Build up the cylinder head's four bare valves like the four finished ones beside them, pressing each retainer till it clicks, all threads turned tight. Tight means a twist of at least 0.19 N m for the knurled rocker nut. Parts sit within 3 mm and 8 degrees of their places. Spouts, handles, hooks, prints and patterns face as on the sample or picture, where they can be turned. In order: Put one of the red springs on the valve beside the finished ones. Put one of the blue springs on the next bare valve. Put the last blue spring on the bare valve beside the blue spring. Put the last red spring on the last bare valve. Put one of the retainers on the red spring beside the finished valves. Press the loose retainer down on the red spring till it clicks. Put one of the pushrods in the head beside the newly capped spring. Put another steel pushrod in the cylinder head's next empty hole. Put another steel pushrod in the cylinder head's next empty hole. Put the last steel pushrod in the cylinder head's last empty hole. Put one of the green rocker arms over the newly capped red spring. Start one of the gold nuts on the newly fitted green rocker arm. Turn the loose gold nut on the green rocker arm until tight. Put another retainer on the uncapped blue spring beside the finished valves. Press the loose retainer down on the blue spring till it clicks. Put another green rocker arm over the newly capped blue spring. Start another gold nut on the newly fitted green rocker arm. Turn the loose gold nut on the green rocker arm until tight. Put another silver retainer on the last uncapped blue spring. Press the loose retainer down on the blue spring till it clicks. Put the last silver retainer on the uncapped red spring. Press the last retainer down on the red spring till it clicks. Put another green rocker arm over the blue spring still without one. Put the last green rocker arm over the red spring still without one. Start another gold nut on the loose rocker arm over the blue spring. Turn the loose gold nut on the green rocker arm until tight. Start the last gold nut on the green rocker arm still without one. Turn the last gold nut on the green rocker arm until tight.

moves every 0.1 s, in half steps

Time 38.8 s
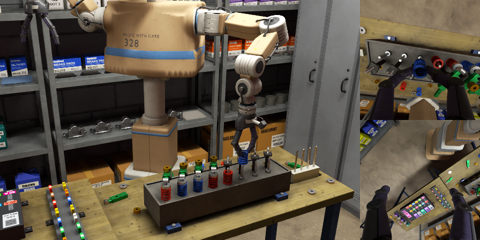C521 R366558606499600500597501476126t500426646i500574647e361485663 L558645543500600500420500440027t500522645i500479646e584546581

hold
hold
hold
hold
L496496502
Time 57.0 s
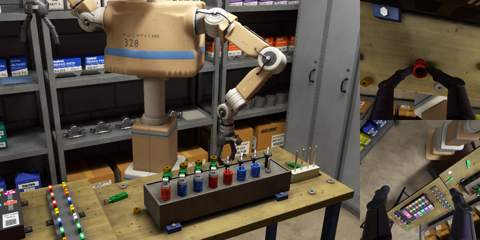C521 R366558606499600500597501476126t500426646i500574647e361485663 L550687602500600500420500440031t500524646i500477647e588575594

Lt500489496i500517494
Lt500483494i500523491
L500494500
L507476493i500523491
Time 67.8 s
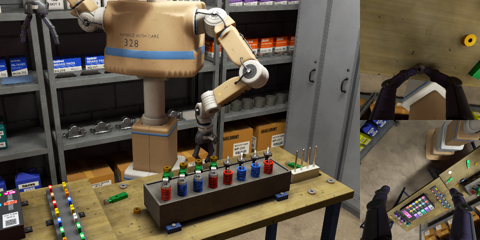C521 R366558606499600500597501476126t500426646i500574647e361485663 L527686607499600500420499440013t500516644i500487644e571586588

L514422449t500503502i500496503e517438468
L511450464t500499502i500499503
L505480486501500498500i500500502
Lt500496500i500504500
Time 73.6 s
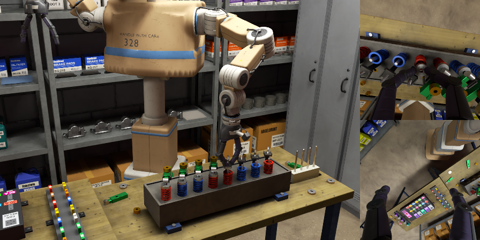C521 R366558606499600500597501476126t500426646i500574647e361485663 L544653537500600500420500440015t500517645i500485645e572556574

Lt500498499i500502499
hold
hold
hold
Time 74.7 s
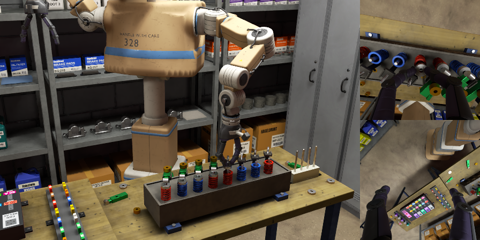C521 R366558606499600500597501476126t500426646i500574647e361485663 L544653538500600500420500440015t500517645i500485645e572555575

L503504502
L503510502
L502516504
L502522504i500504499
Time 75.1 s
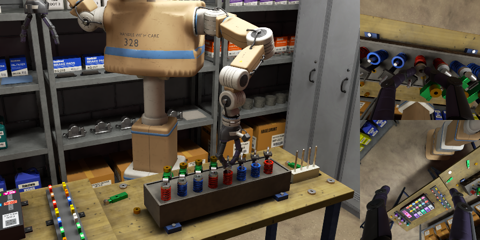C521 R365558607499600500597501476126t500426646i500574647e361485663 L544654538500600500420500440016t500517644i500484644e572556575

L503524502i500503500
L502514501t500497500i500503500
Lt500497500i500503500
hold
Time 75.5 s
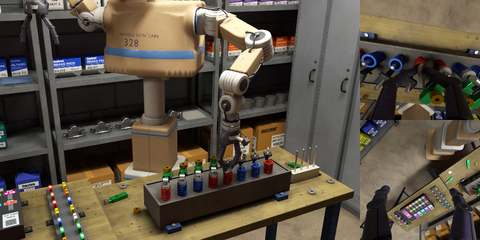C521 R366558606499600500597501476126t500426646i500574647e361485663 L544658537500600500420500440010t500515644i500488644e571558574

Lt500497500i500502500
Li500502500
Lt500495499i500504499
L501498503500500500500t500494498i500505498
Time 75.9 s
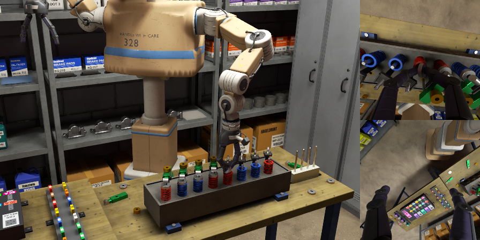C521 R366558606499600500597501476126t500426646i500574647e361485663 L544657537500600500420500440008t500514645i500490644e571558574

Lt500493498i500507498
Lt500493498i500508497
Lt500492497i500509496
Lt500491497i500511496
L502498504
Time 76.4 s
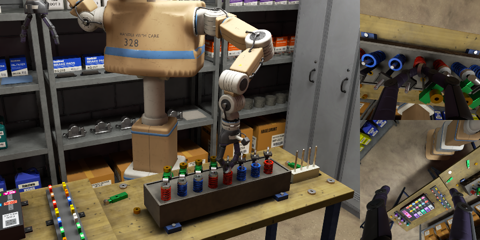C521 R366558606499600500597501476126t500426646i500574647e361485663 L544657537500600499420499440006t500513645i500491644e571558574

L502496504t500491497
L502494504t500490496i500511495
L501490503
L499486502
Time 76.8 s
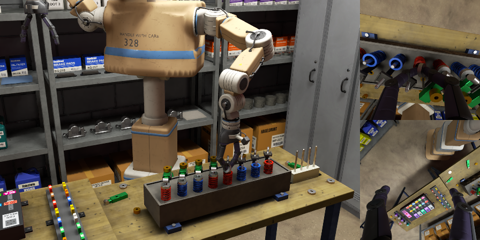C521 R366558606499600500597501476126t500426646i500574647e361485663 L544656537500600500420499440005t500513645i500491644e571557574

L499482502
L497478501t500491497i500510496
L496474499t500494498i500505498
L496470499t500497499i500502500
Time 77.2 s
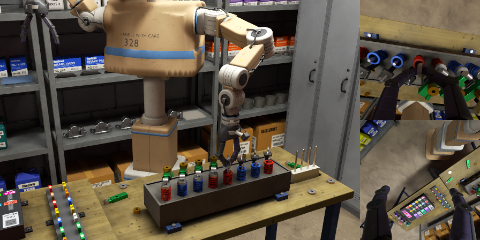C521 R366558606499600500597501476126t500426646i500574647e361485663 L544652537500600500420500440005t500512645i500491645e572556574

L497464501
L499462502i500503499
L501466503t500496499i500505498
L501474503
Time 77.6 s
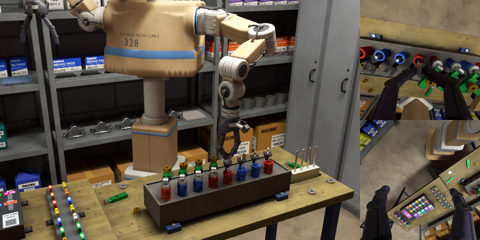C521 R366558606499600500597501476126t500426646i500574647e361485663 L543645537500600500420500440005t500512645i500490645e573552575

L501484503
hold
hold
L499480504
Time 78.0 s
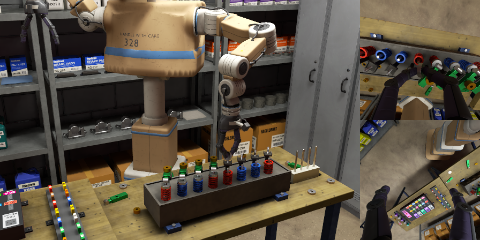C521 R366558606499600500597501476126t500426646i500574647e361485663 L543644537500600500420500440005t500512645i500490645e573551575

L499462509e504478501
L496468519499500502500e511472505
L496488534498500503500
L494514551497500505500
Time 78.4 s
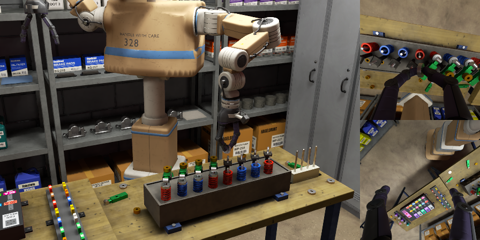C521 R366558606499600500597501476126t500426646i500574647e361484663 L543640541498600498420497440005t500512645i500490645e577547576

L493536566497500505500
L493546570497500505500
L492550572495500507500
L491548569495500507500
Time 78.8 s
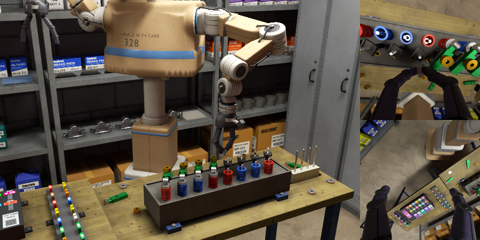C521 R366558606499600500597501476126t500426646i500574647e361485663 L541650556494600495420493440005t500512645i500490645e584552582

L493550570495500507500
L493552570497500508500
L492552568497500508500i500506498
L492554568495500507500t500495498i500507497
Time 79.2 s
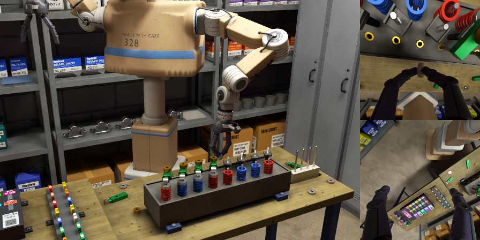C521 R366558606499600500597501476126t500426646i500574647e361485663 L539662570490599493421487440005t500512646i500490645e588559587

L493556566495500507500t500494497i500509496
L492558565497500505500t500493497i500510496
L493556563497500505500t500492497i500511495
L492560560495500507500t500491496i500513494
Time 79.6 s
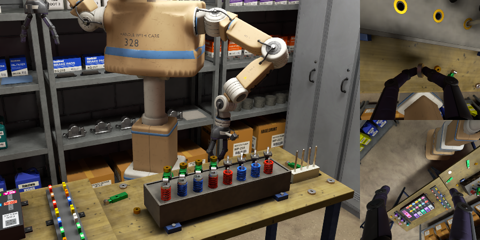C521 R366558606499600500597501476126t500426646i500574647e361485663 L537675583486599490421483441004t500511645i500491645e589567592

L495562557494500505500
L494562551495500504500
L495560545497500505500
L497550529
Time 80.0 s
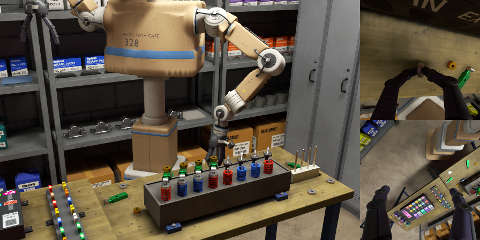C521 R366558606499600500597501476126t500426646i500574647e361485663 L536689593483598488422479441004t500511645i500491645e588577596

L498536518
L498518511
Lt500493497i500511496
Lt500496499i500506498
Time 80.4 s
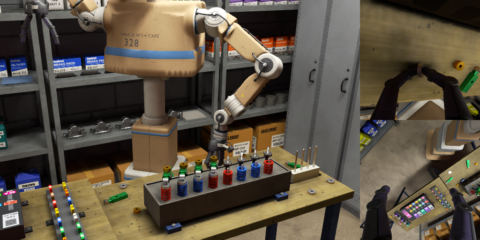C521 R366558606499600500597501476126t500426646i500574647e361485663 L536693595483598487422479441004t500511645i500491645e586581597

Lt500497499i500504499
hold
L500498500
L500502500i500505498
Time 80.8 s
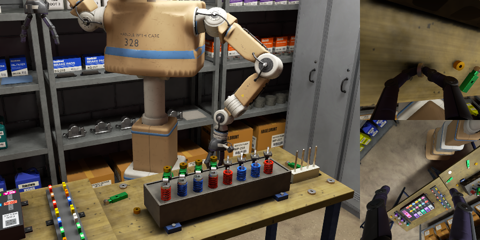C521 R366558606499600500597501476126t500426646i500574647e361485663 L536693594483598487422479441005t500512646i500490645e586581597

hold
L501500503
L501498503
hold
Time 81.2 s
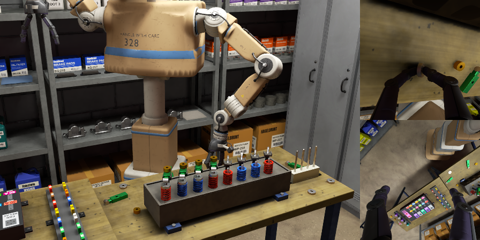C521 R366558606499600500597501476126t500426646i500574647e361485663 L536693594483598487422479441005t500512645i500490645e586581597

hold
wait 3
L501496503499500502500t500498499i500504498
Lt500499500i500501500
L501498503500500500500t500501500i500499500
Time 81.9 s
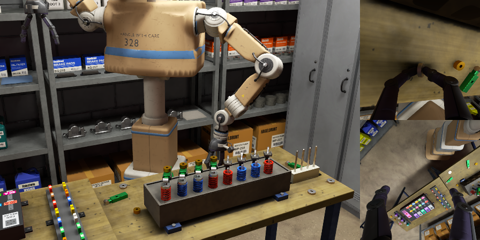C521 R366558606499600500597501476126t500426646i500574647e361485663 L536693595482598487422478441006t500512646i500490646e586581597

L499498502502500497500t500503500i500496500
L500498500503500495500t500505500i500494500
L501498503506500492500t500518500i500482501
L502498504507500490500t500515500
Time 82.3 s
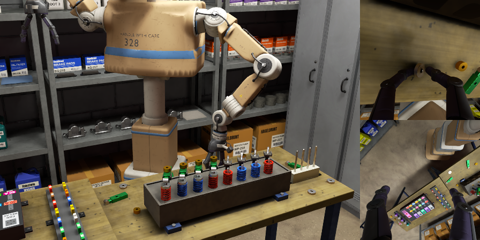C521 R366558606499600500597501476126t500426646i500574647e361485663 L536693595487599490421483441030t500525646i500478646e585581596

L502498501507500490500
L502498501507500490500t500503500i500495500
L502498504507500490500
L502498504507500490500
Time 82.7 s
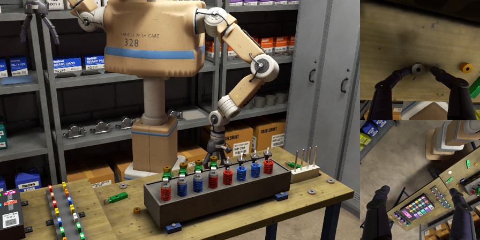C521 R366558606499600500597501476126t500426646i500574647e361485663 L537693595494600495420492440043t500530646i500471647e582582593

L502500504506500492500
L503500502506500492500
L502498501505500493500
L499498502503500495500
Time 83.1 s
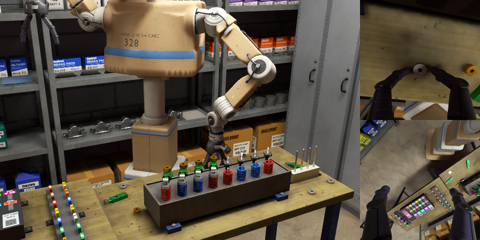C521 R366558606499600500597501476126t500426646i500574647e361485663 L537693595499600499420498440043t500530646i500470647e578583591

L501498503502500497500
hold
hold
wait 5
L499500502
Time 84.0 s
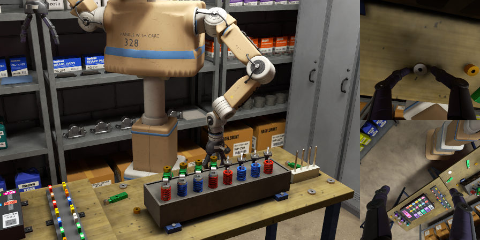C521 R366558606499600500597501476126t500426646i500574647e361485663 L537694596500600500420500440043t500530646i500470647e577583590

L499504502
L501504503
L501502503
L501502503
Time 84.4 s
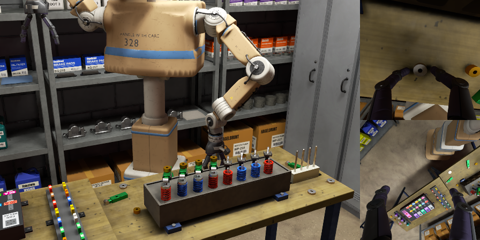C521 R366558606499600500597501476126t500426646i500574647e361485663 L537695596500600500420500440043t500530646i500470647e577584590

hold
L499500502
L500500500
L501498503
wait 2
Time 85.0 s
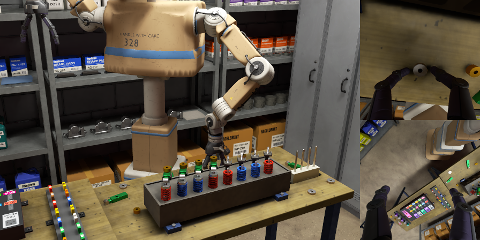C521 R366558606499600500597501476126t500426646i500574647e361485663 L537695596500600500420500440043t500530646i500470646e577584590

hold
L500498500
hold
Lt500496500i500504500
Lt500495500i500505500
hold
Lt500495500i500505500
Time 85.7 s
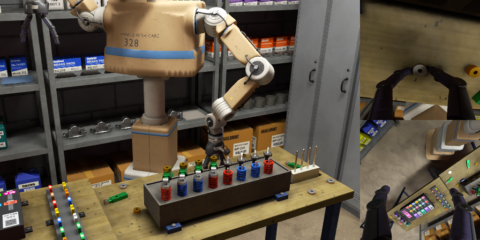C521 R366558606499600500597501476126t500426646i500574647e361485663 L537695596500600500420500440035t500526646i500474646e577584590

Lt500495500i500505500
Lt500495500
Lt500495500i500504500
Lt500499500i500502500
